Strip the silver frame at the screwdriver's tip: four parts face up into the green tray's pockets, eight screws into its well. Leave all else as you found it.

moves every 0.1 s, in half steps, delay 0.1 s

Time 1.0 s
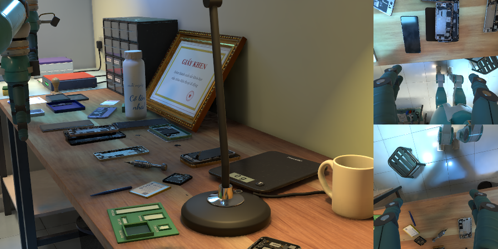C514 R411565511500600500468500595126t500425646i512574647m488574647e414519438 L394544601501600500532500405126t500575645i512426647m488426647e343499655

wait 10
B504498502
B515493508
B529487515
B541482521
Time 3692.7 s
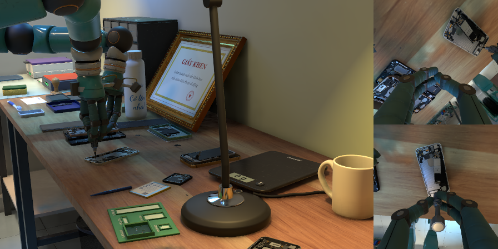C514 R440582548500600500558500419004t500489645i512510646m488511646e445496479 L443584586481595476467471410000t500505645i512497647m488495646e382528618

R502500500
R502502500
R500504500
R500506500
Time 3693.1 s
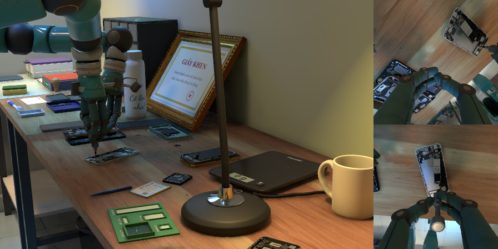C514 R440582548500600500558500419004t500489645i512510646m488511646e445496479 L443584586481595476467471410000t500505645i512497647m488495646e382528618

hold
R500504500
hold
hold
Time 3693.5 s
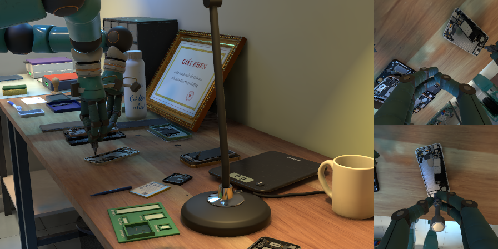C514 R440582548500600500558500419004t500489645i512510646m488511646e445497479 L443584586481595476467471410000t500505645i512497647m488495646e382528618

hold
hold
hold
hold
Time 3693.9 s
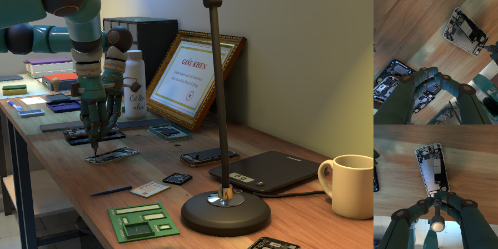C514 R440582548500600500558500419004t500489645i512510646m488511646e445497479 L443584586481595476467471410000t500505645i512497647m488495646e382528618

hold
hold
hold
hold
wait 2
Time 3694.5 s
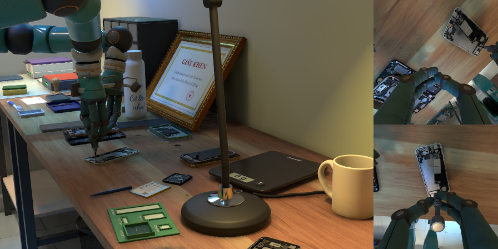C514 R440582548500600500558500419004t500489645i512510646m488511646e445497479 L443584586481595476467471410000t500505645i512497647m488495646e382528618

R500498498
R500494498
hold
hold
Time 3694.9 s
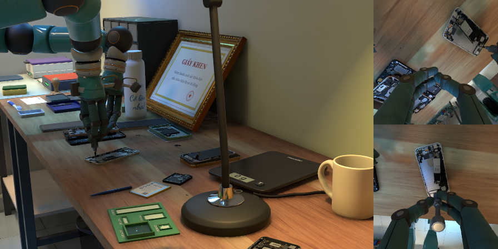C514 R440582548500600500558500418004t500489645i512510646m488511646e445496478 L443584586481595476467471410000t500505645i512497647m488495646e382528618

R500500500
R500502500
R500504500
R500506500
hold
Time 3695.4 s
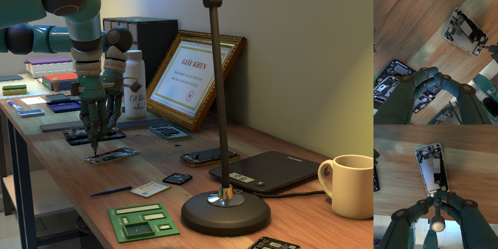C514 R440582548500600500558500419004t500489645i512510646m488511646e445497479 L443584586481595476467471410000t500505645i512497647m488495646e382528618

R500504500
hold
hold
hold
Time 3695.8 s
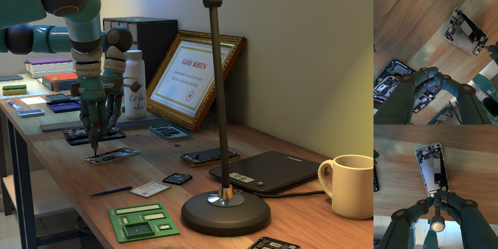C514 R440582548500600500558500419004t500489645i512510646m488511646e445497479 L443584586481595476467471410000t500505645i512497647m488495646e382528618

hold
hold
R500504498498496500500
R500504498498470500500
R500504498500442500500
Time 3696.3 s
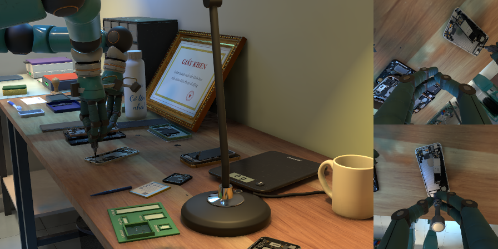C514 R440582548500600500559500419004t500489645i512510646m488511646e445497479 L443584586481595476467471410000t500505645i512497647m488495646e382528618

R498504498500418500500e501504496
R497504496500404500500
R497504496498396500500
R499504496498394500500e502506498
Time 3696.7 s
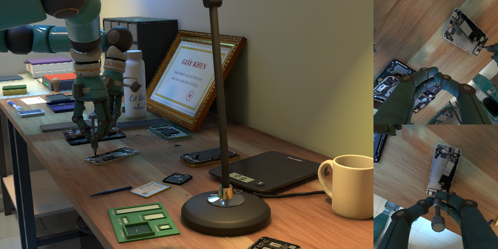C514 R440582548500600500595500470004t500489645i512510646m488511646e446499478 L443584586481595476467471410000t500505645i512497647m488495646e382528618

R499504496498394500500
R499504496500396500500
R499504496500396502500
R501504496498402500500e502508498
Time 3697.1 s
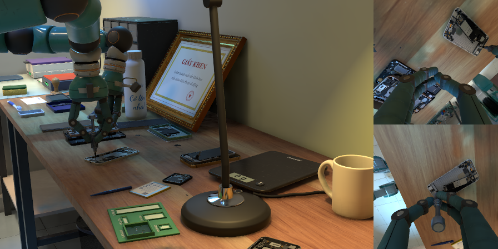C514 R440582547500600500593500536004t500489645i512510646m488511646e446500477 L443584586481595476467471410000t500505645i512497647m488495646e382528618

R502504498498438500500
R500504498500476500500
hold
hold
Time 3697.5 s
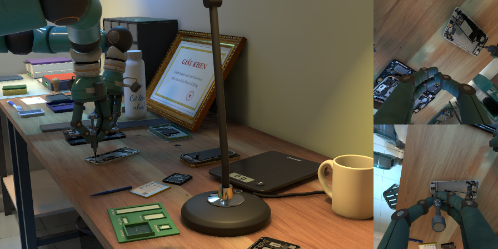C514 R440582547500600500567500574004t500489645i512510646m488511646e446500476 L443584586481595476467471410000t500505645i512497647m488495646e382528618

hold
R500504498498470500500
R502504498498438500500e500500500
R502504498498414500500
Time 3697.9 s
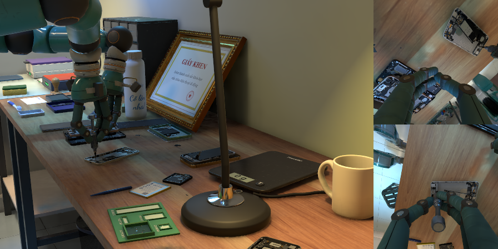C514 R440582547500600500556500583004t500489645i512510646m488511646e446501476 L443584586481595476467471410000t500505645i512497647m488495646e382528618

R504504497498402500500
R504504497498396502500
R504504497500394502500e501506496
R504504497500394500500
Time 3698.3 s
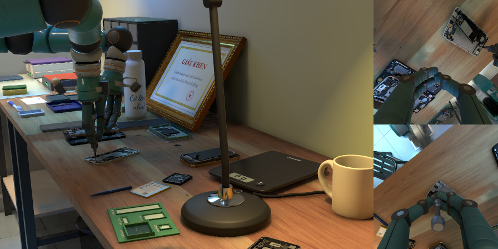C514 R441582547500600500488500599004t500489645i512510646m488511646e446502475 L443584586481595476467471410000t500505645i512497647m488495646e382528618

R504504499500394500500
R502504502498394500500e500504502
R502504502498402500500
R502504502500438500500
